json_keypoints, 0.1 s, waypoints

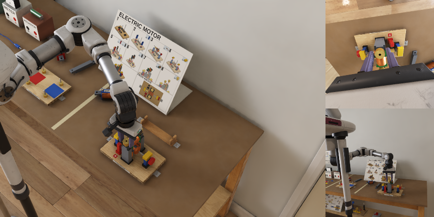R 472 -379 947, 0 -1 -100, -11 99 -1, 35. Base. Camera -206 -1012 2277, 52 37 -77, 63 -78 5
{"arm": {"points": [471.7, -378.1, 1067.3, 474.8, -406.1, 947.5, 469.0, -351.8, 947.2]}, "base": [0.0, 0.0, 0.000]}

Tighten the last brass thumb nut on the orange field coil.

{"arm": {"points": [471.1, -378.5, 1066.9, 495.7, -392.2, 947.1, 447.9, -366.0, 946.7]}, "base": [0.5, -0.2, -0.001]}
